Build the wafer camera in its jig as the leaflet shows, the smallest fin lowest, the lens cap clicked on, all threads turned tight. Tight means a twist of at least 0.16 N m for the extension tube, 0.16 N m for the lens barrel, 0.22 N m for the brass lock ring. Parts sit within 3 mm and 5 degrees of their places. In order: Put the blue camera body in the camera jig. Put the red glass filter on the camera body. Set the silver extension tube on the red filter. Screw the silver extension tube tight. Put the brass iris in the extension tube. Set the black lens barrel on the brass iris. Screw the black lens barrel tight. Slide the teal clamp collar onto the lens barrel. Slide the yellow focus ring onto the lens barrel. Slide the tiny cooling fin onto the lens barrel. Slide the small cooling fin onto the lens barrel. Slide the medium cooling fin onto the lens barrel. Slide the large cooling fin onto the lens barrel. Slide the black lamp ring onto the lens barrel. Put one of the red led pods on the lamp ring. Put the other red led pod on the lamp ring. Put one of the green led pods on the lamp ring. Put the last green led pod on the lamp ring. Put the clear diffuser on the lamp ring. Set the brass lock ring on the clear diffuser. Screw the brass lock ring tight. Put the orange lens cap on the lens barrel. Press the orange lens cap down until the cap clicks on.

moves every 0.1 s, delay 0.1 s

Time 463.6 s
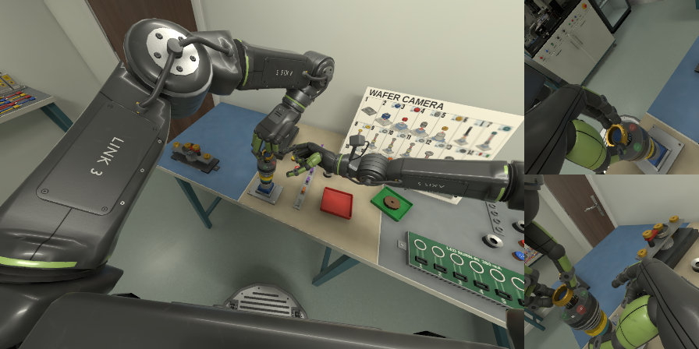C551 R518601344409541493492500600052t515501625i515592626m506543574r490540566l479539560e615551278 L501587342497600501579502561025t515474624i524435625m506433625r490457556l478459551e467526311 E506550

L499491498499500499500t501490498i499504499m500506498e505494496
L503494492e505496497
L507496487e504498498
L506498489e502502500
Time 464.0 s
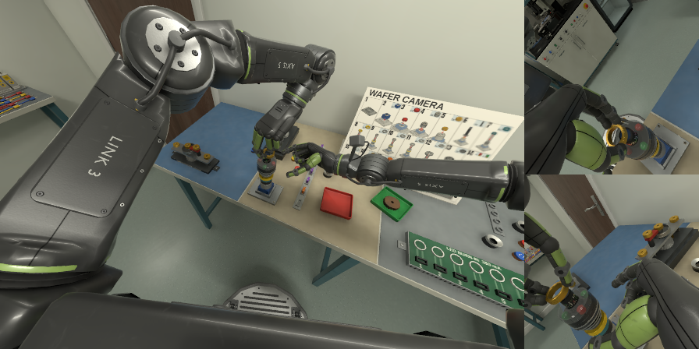C551 R518601344409541493492500600052t515501625i515592626m506543574r490540566l479539560e615552278 L502585340498600499579502561026t515475625i524435625m506433625r490457556l478459551e468523309 E506550

Le502503501
hold
hold
hold
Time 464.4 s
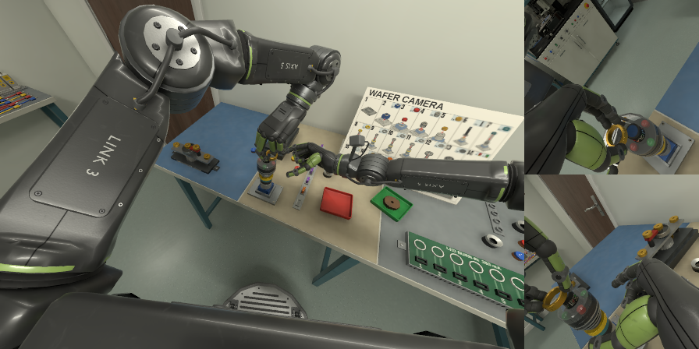C551 R518601344409541493492500600052t515501625i515592626m506543574r490540566l479539560e615552278 L503585339498600499579502561026t515475625i524435625m506433625r490457556l478459551e468523309 E506550

hold
L498500499504500503500
L497501500507500506500e503505501
L496503503508500506500
L494504505506500504500
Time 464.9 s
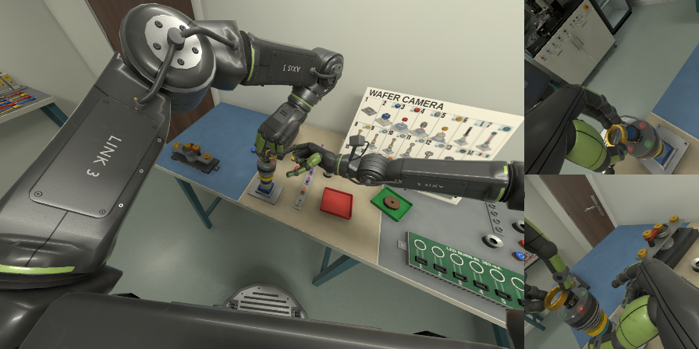C551 R518601344409541493492500600052t515501625i515592626m506543574r490540566l479539560e615552278 L503585339493600504579503561026t515475625i524435625m506433625r490457556l478459551e469523309 E506550

L495504504503500502500e500507503
L496503502e498508504
L496502501
L497501501498500498500
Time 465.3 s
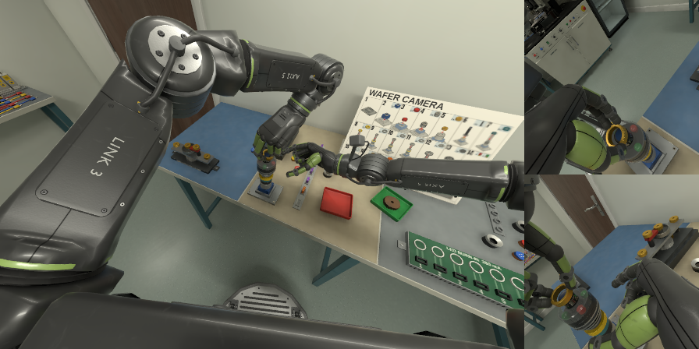C551 R518601344409541493492500600052t515501625i515592626m506543574r490540566l479539560e615552278 L501587342489599509579503561026t515475625i524435625m506433625r490457556l478459551e468526310 E506550

L497501501496500496500
L498501500495500495500
L498501500496500497500e502502500
L499500499
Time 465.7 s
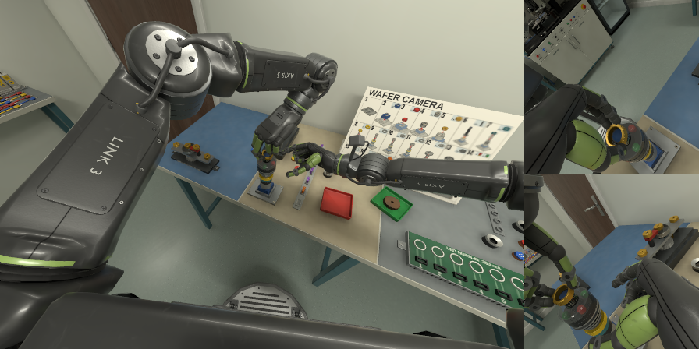C551 R518601344409541493492500600052t515501625i515592626m506543574r490540566l479539560e615552278 L500588342495600503579502561026t515475625i524435625m506433625r490457556l478459551e467527311 E506550

Lt499489498
hold
hold
hold
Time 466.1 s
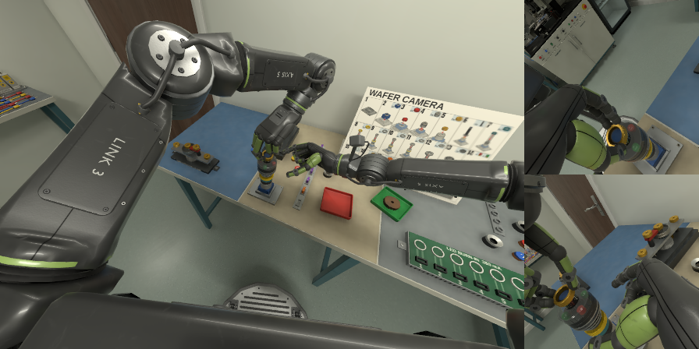C551 R518601344409541493492500600052t515501625i515592626m506543574r490540566l479539560e615552278 L501588342495600503579503561026t515474625i524435625m506433625r490457556l478459551e467526311 E506550

L498501499498500498500
L498504500496500497500
L498505500497500497500
L498505499
